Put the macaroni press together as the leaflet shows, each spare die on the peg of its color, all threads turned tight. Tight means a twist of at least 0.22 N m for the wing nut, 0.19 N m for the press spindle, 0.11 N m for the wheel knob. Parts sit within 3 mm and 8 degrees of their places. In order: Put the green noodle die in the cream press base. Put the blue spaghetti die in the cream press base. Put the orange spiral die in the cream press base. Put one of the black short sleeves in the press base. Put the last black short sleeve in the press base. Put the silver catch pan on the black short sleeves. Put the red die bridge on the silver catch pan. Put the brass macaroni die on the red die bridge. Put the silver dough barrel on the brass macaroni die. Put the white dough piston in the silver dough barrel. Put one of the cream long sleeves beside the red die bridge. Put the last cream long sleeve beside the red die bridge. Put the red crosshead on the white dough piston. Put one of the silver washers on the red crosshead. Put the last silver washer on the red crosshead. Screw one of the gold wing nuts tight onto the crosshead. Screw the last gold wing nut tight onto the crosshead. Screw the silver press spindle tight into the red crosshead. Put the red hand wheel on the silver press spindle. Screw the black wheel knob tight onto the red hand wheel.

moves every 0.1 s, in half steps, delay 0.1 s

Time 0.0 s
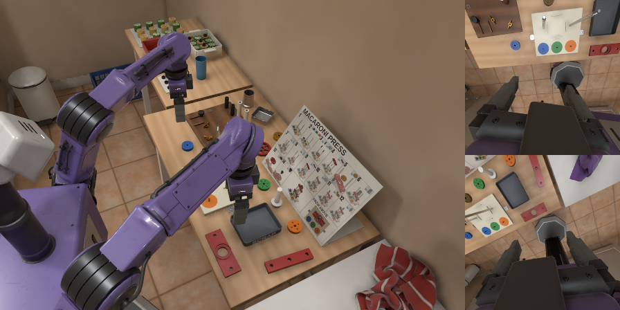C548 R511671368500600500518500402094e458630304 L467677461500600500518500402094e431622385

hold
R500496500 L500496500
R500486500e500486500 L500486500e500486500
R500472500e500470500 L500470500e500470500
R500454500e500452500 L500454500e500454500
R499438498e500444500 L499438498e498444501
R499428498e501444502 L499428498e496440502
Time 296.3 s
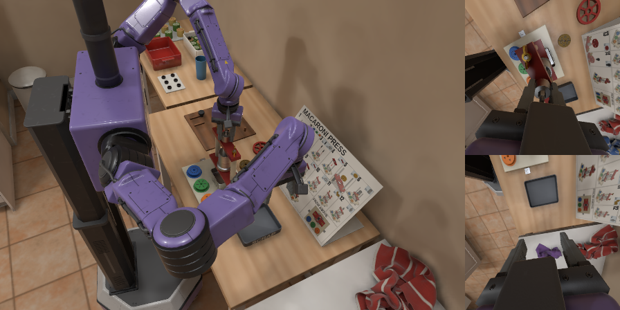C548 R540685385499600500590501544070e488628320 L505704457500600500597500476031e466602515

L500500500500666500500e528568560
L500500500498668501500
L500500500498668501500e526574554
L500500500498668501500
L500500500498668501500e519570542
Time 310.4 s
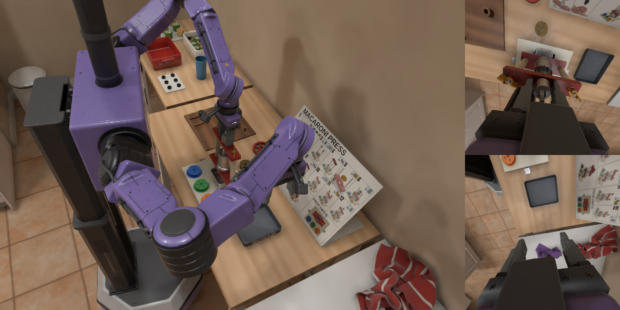C548 R540685385499600500590501544070e488628320 L505706457499600500556500417040e469605518

hold
hold
hold
hold
L500500500500548500481
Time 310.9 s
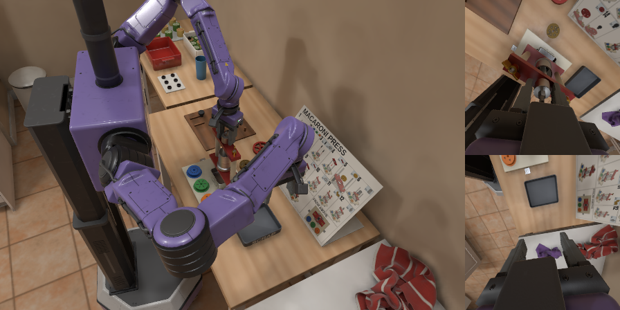C548 R540685385499600500590501544070e488628320 L505706457499600500578500437040e467602515

L500500500500596500500e519538542
L500500500500638500500
L500500500500656500500e527566561
L500500500500662500500
L500500500498662501500e522572552
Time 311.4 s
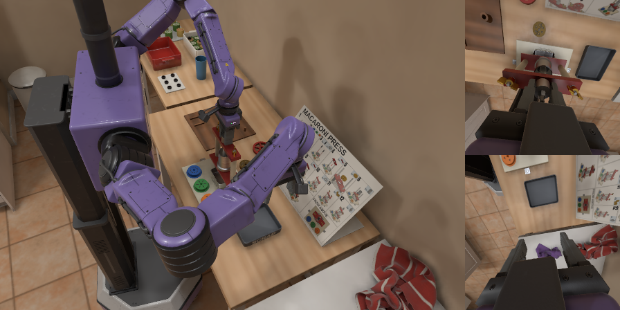C548 R540685385499600500590501544070e488628320 L505706457499600500541500409031e470608521

L500500500498662501500
L500500500498662501500e518570540
L500500500498662501500
L500500500498662501500e515570533
L500500500498662501500
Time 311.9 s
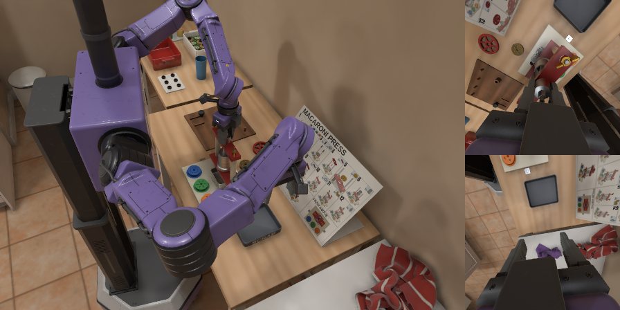C548 R540685385499600500590501544070e488628320 L505706457500600501431500428031e474621529

L500500500498662501500e511568526
L500500500498662501500
L500500500498662501500e507564521
L500500500500664500500e506564517
L500500500500664500500
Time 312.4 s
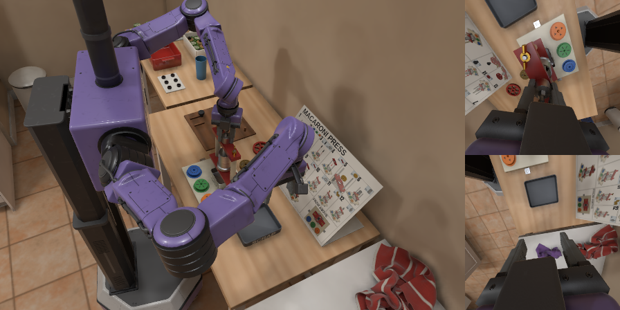C548 R540685385499600500590501544070e488628320 L505706457500600500404500526031e476633534

L500500500500664500500e505566511
L500500500500662500500
L500500500500662500500e502564508
L500500500500662500500
L500500500500662500500e498562505
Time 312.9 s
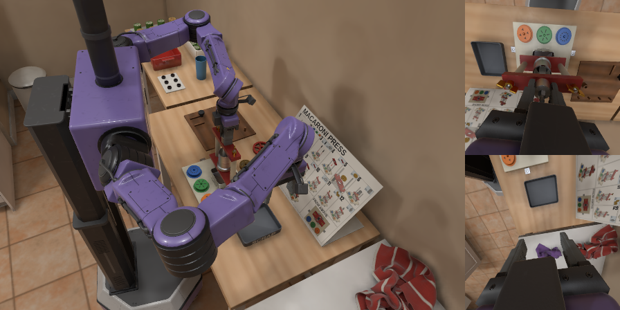C548 R540685385499600500590501544070e488627320 L505706457501600500478500598031e477645536

L500500500500660500500
L500500500500644500500e498554501
L500500500500628500500
L498500501500612500500e498544496
L498500501500606500500
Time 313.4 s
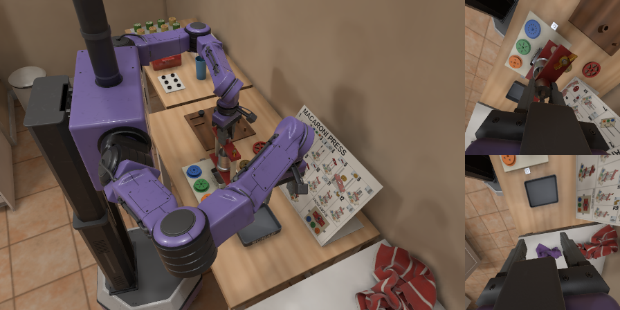C548 R540685385499600500590501544070e488627320 L505706457500600500571500571031e477656537

L498500501500604500500
L498500501500604500500e497540495
L500500500500604500500
L500500500500600500500
L499500498500576500500
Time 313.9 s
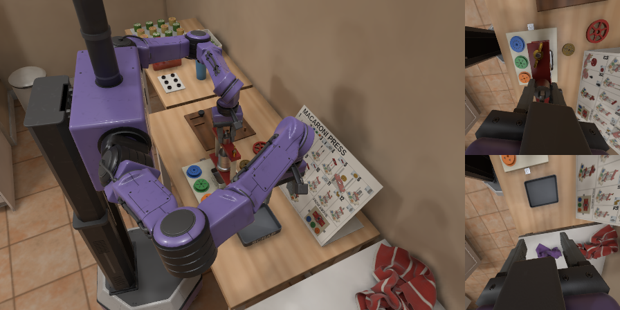C548 R540685385499600500590501544070e488628320 L505706458500600499599500511032e476663536

hold
hold
hold
hold
hold
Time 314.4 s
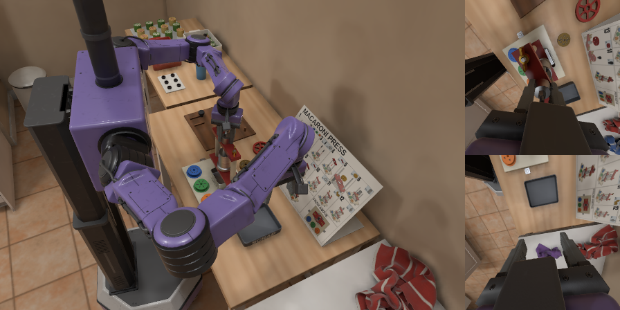C548 R540685385499600500590501544070e488628320 L505706458500600500598500479031e476666535

L500500500500504500510
L500500500500504500509
hold
L500500500
hold
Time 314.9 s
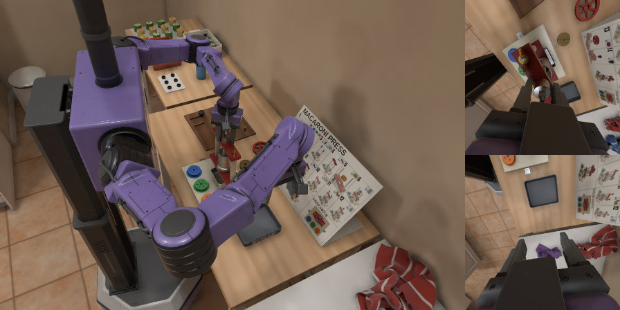C548 R540685385499600500590501544070e488628320 L505706457500600500598500478040e476666535

hold
L500470500
L501440502500496500500e507462501
L506418508500486500500e507440505
L513416516500470500500
L525434527500444500500
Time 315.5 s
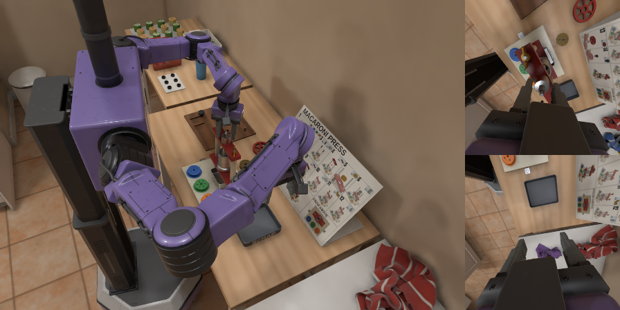C548 R540685385499600500590501544070e488627320 L505702458500600499598500478040e477661535

L537458542500418500500
L549488556501394502500e482462527
L558514565499376503500
L562530569500366500500
L563542571500362500500
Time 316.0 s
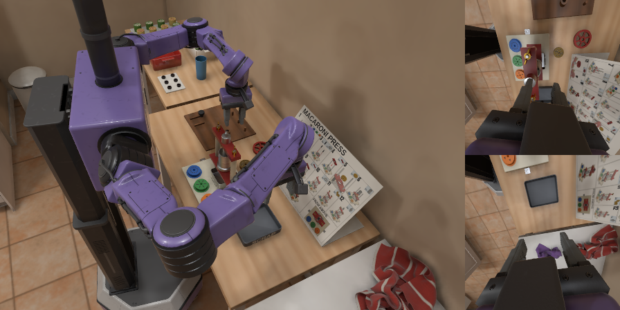C548 R540685385499600500590501544070e488628320 L512692465500600500595500531040e475651539

L564550573502360499500e481496523
L563558571500360500540
L564566573500360500540
L564574573500360500540e493510508
L564582573502360499515e496514506
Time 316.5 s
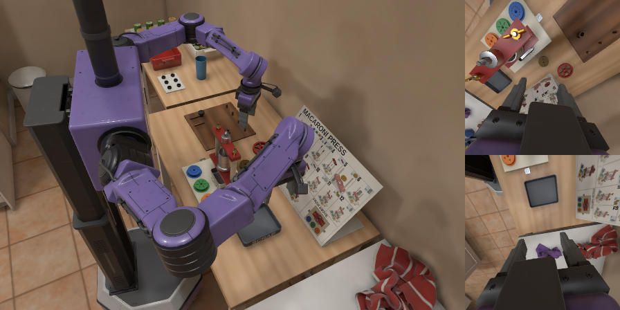C548 R540684385499600500590500544070e488627320 L523701477500600499541501591064e471650544

L563588571502360499500e498522501
L563594571502362499500e503524496
L562602569502364499500e510528488
L558612565500372500500e511534486
L553620558500386500500e512544480
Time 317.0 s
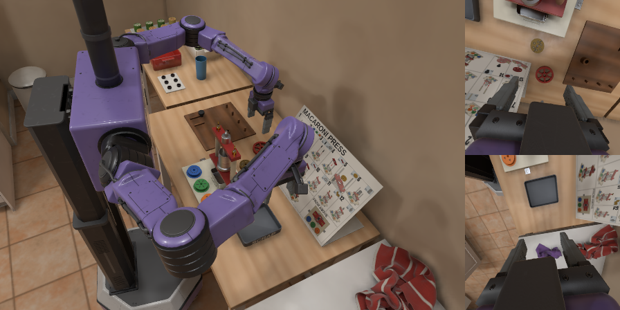C548 R540685385499600500590501544070e488628320 L537719493499600500443500582094e471653544

L539630545500410500500e514556475
L528634533502436499500e514562470
L515624517502464499500
L508606507501482497500
L503570501
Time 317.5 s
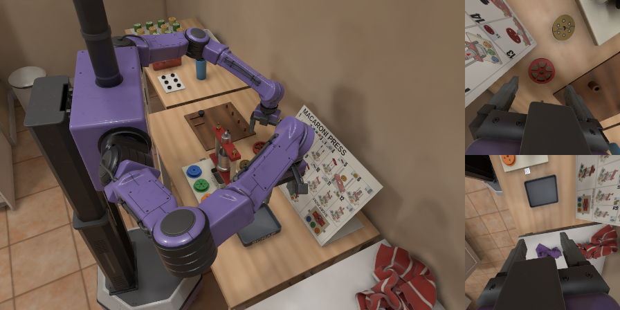C548 R540685385499600500590501544070e488628320 L545743502499600500407499536094e474663539

hold
hold
hold
hold
hold
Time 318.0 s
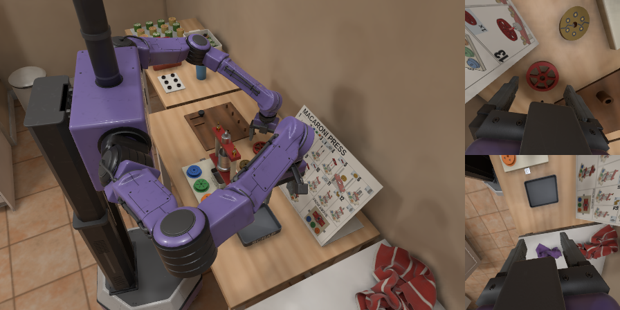C548 R540685385499600500590501544070e488628320 L545752502500600500406500533094e475667537

hold
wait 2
L500522500
L499542498
L499556498
L500552500e502532483
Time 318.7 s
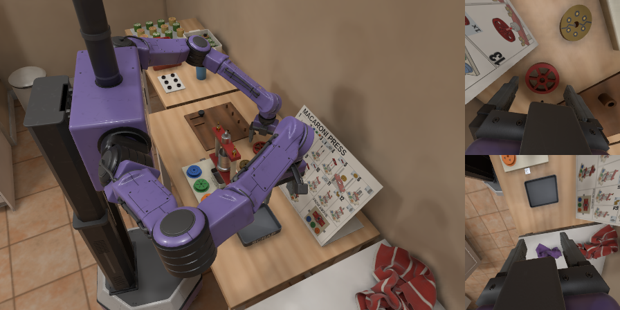C548 R540685385499600500590501544070e488628320 L545755502500600500406500533094e475668536

L500544500
L500534500500500500500
L498522501
hold
L500504500
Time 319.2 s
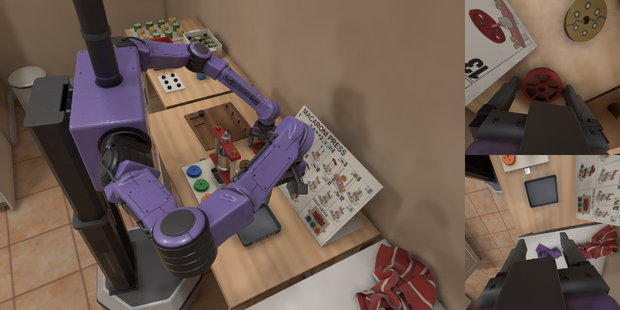C548 R540685385499600500590501544070e488628320 L545762502500600500406500533094e475673533

hold
L500500500500500500460
L500500500500500500460
L500500500500500500460
L500500500500500500490
L500500500500500500490
L500500500500500500490
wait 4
L500470500
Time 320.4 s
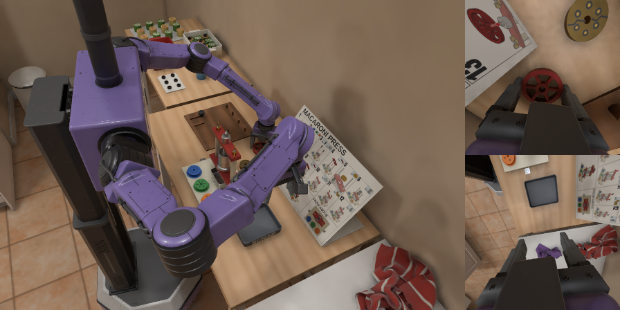C548 R540685385499600500590501544070e488628320 L545763502500600500406500533079e475673533

L496438497500496500500
L492398493500488500500e493448535
L483376484500476500500e488436542
L472368472500460500500e487430540
L463366458501446502500e488424533
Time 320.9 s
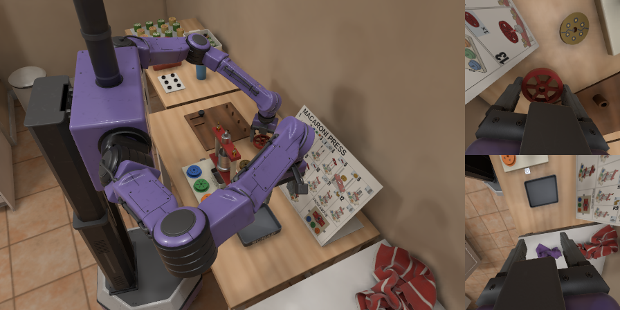C548 R541685385499600500590501544070e488628320 L544751501500600500404500529079e474667537

L454372450499432503500
L448374443499424503500
L445378441499420503500
L442378440499416503500e492414506
L441380438499414503500e491412500
